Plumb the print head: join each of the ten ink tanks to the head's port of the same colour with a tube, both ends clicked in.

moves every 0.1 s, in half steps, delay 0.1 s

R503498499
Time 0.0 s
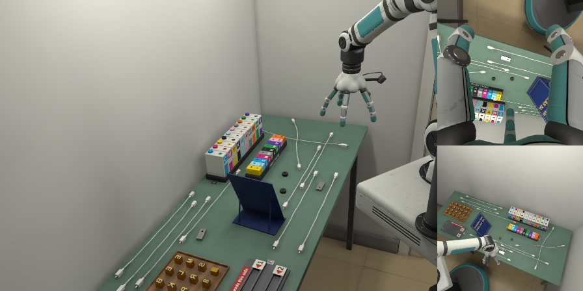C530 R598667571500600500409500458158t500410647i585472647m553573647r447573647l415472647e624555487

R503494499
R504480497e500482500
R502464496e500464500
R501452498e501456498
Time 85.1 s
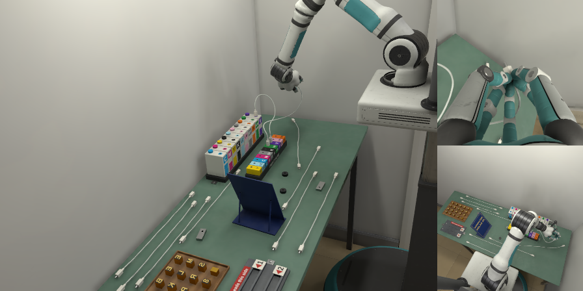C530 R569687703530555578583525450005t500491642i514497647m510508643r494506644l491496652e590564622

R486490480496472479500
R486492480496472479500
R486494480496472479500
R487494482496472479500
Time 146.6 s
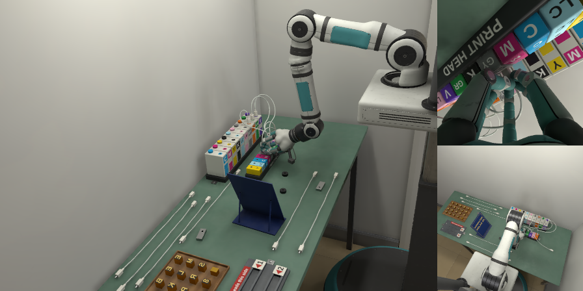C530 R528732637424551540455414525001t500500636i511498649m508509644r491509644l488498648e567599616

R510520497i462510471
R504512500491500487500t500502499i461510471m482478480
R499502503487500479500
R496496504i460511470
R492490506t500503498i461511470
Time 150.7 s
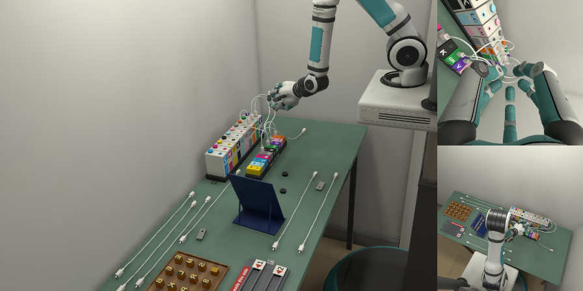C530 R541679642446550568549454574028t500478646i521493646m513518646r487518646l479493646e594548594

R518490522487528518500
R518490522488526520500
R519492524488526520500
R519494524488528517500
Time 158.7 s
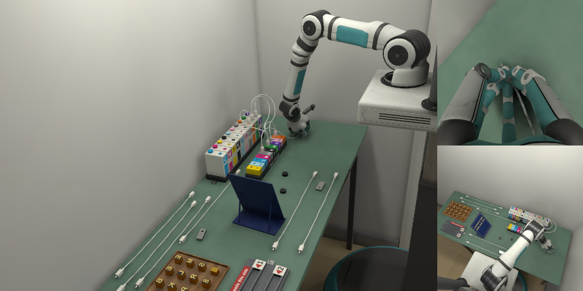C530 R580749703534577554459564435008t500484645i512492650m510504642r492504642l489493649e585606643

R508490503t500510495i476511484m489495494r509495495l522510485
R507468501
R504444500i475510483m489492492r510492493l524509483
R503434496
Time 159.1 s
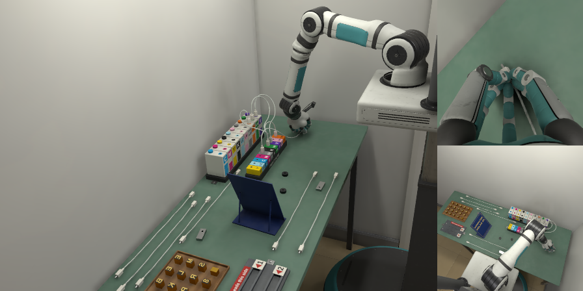C530 R581746704534577554459564435006t500489643i512495649m509506643r491506643l488495649e585603643

R501440497t500506497m489491492r511491492l525509483
R502464499
R502488499
Ri474509482
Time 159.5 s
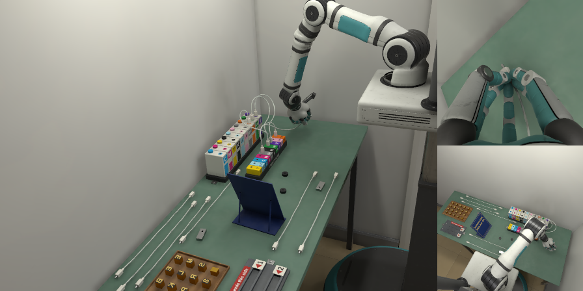C530 R582735703534577554459564435005t500490642i512495649m509506644r491507643l488496649e587592641

hold
hold
hold
R502494499
R502470499500498500500
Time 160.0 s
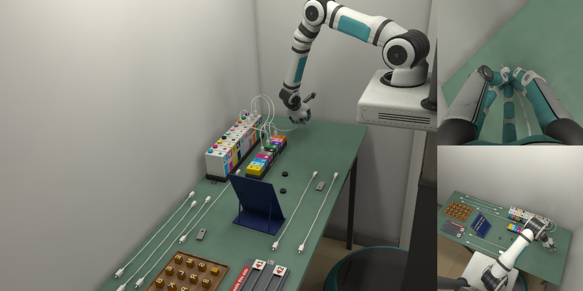C530 R581735703534577554459564435005t500491642i512495649m509506644r491507643l488496649e587592641

R499446498499494498500
R501438497497484490500
R501442497495474485500
R501446497494470483500
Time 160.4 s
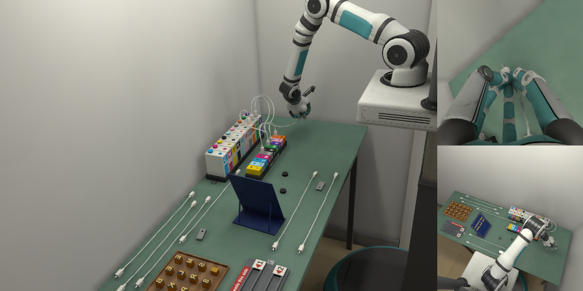C530 R581725703533576555465564432005t500491642i512495649m509506644r492507643l488496649e589584638

R501448497495470482500
R500450496496470484500
R498452496496470484500
R498454496497470481500
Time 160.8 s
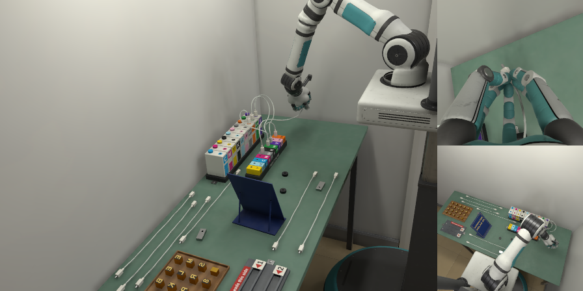C530 R581714703529575560491564424005t500491642i512496649m509506644r492507643l488496649e592574634

R500456496497470481500
R497458495497470481500
R496462491497470481500
R492464488497470481500
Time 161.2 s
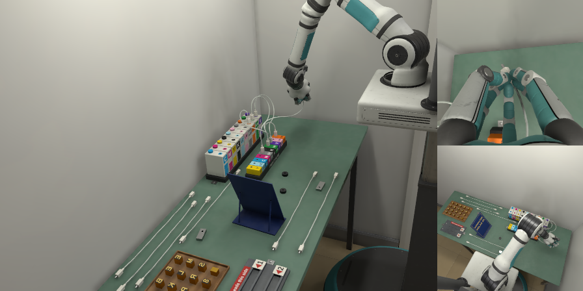C530 R580704702525572564518562424005t500491642i512496649m509506644r492507643l488496649e595567630

R489464487497470481500
R488468486497470481500
R487472484500470482500
R485474483500472482500
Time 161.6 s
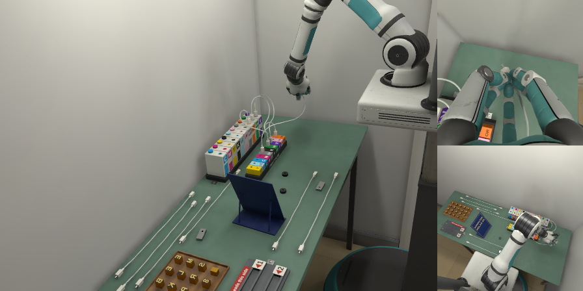C530 R577696699520570568544555430005t500491642i512496649m509506644r492507643l488496649e597561625

R486478480499472480500
R483478479499470480500
R483480479497470481500
R482482482498470483500
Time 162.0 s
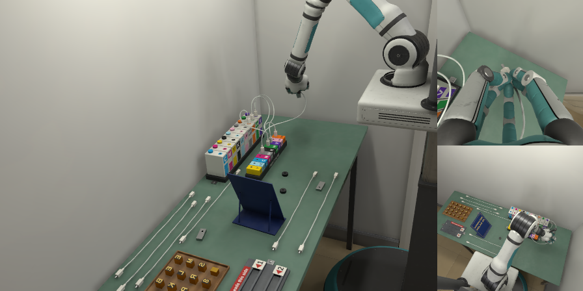C530 R573691695514568572567547442005t500491642i512496649m509506644r492507643l488496649e597557621

R483486479500470482500
R483486479501470479500
R483488479501472479500
R480488479500472482500
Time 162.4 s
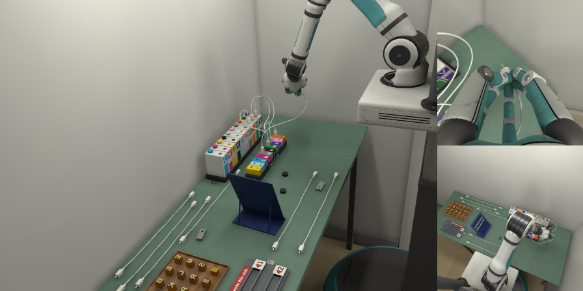C530 R568688691507567574585535460005t500491642i512496649m509506644r492507643l488496649e598554617

R480488479500470482500
R482492478501470479500
R483494479503472479500
R481492480504472480500
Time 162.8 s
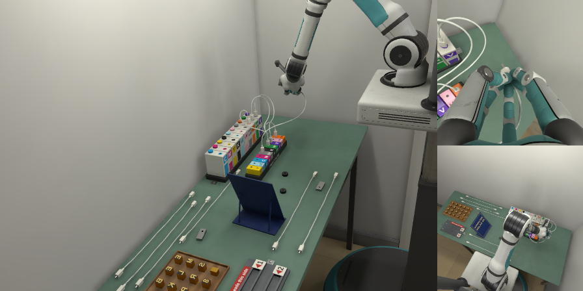C530 R563686686501566575596521481005t500491642i512496649m509506644r492507643l488496649e598552613

R480492479502470481500
R482494478502472481500
R481494480504472480500
R479494481504470480500
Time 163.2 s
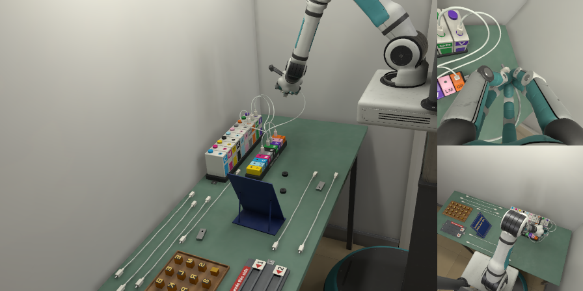C530 R559684682494565576600506502005t500491642i512496649m509506644r492507643l488496649e597551610

R481494480504470480500
R480494479505472479500
R478496479505472479500
R478496479505472479500
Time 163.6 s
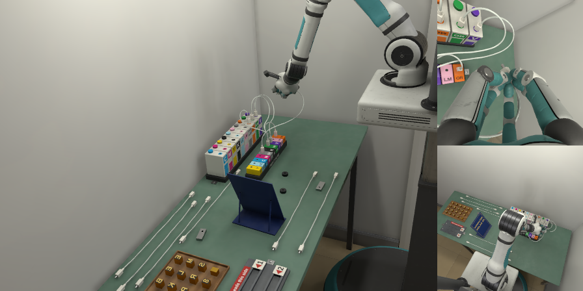C530 R553683677487563576596490525005t500491642i512496649m509506644r492507643l488496649e597550608

R478496479506472481500
R478496482506472481500
R478496482506472481500
R477498480506470481500
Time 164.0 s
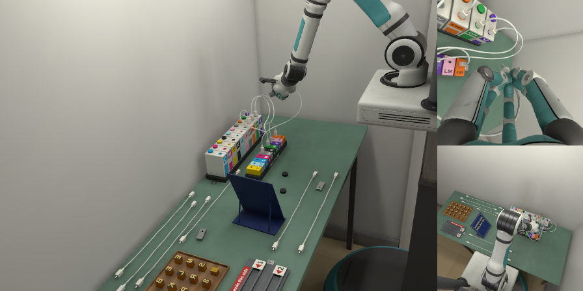C530 R548683673481563576588476542005t500491642i512496649m509506644r492507643l488496649e596550606

R478498482508470480500
R476500483508472480500
R474500484509472482500
R474502484509472482500
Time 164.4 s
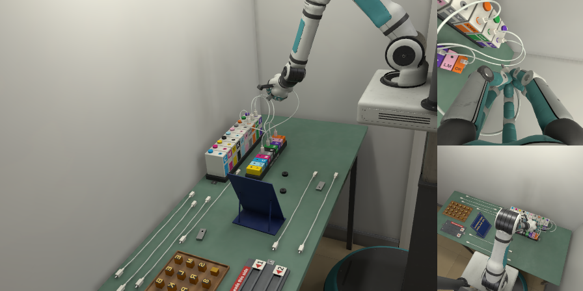C530 R542683669474562574571460558005t500491642i512496649m509506644r492507643l488496649e594550604

R474504484511472481500
R472506485511472481500
R470506488511472481500
R470510490511474481500
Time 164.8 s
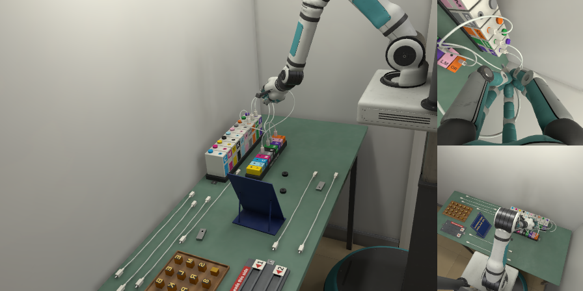C530 R535684665466560572548445568005t500491642i512496649m509506644r492507643l488496649e592552603

R471512492512474480500
R470514493512472480500
R469518491511472481500
R470520493513474482500
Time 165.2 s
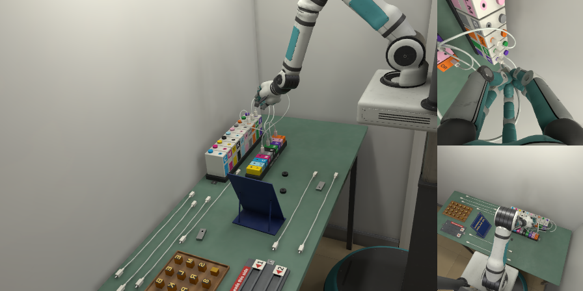C530 R527687662461559570523433570005t500491642i512496649m509506644r492507643l488496649e588556603

R472524494512474480500
R475528495512474480500
R478532496512474480500
R482538500512474480500
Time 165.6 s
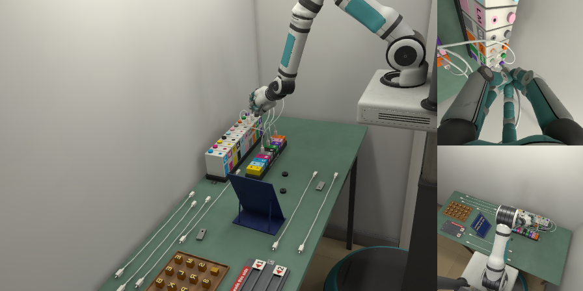C530 R520693661456559568498424565005t500491642i512496649m509506644r492507643l488496649e583561604

R483542506513476478500
R481546516514478479500
R477544525513478482500
R478538531510486488500
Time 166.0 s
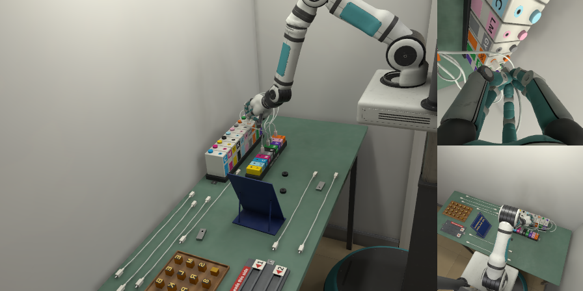C530 R515701661454560566477420556005t500491642i512496649m509506644r492507643l488496649e577570607

R479530530
R489518519
hold
hold
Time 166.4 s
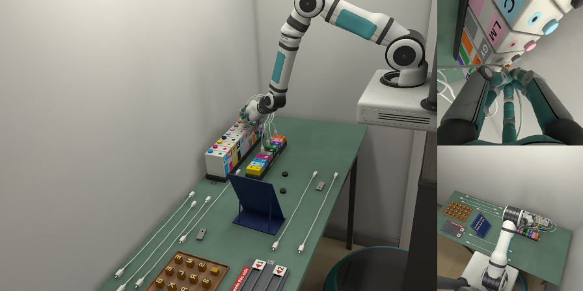C530 R510710668453559565467419549005t500491642i512496649m509506644r492507644l488496649e574577611

hold
hold
hold
R501496502
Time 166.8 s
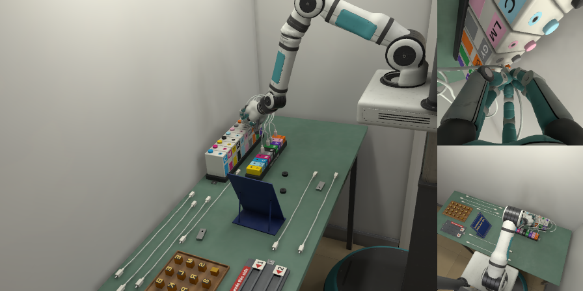C530 R510710668452559565467419549005t500491642i512496649m509506644r492507644l488496649e574577612

hold
hold
hold
R504504500501500502500
R506512499504500503500
